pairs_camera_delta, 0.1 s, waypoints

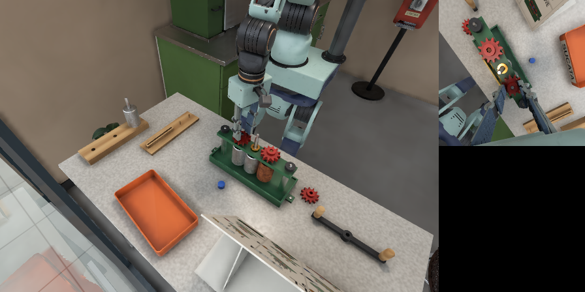R 72 -48 707, -3 67 74, -81 42 -41, 34. Base. Camera 671, 2 -67 -75

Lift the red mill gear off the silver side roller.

position x=+0 y=+0 z=+0 rotation rx=-0.1 ry=+0.0 rz=+0.0 grip=-34 | base forward=-1 left=+0 turn_left=+0.0
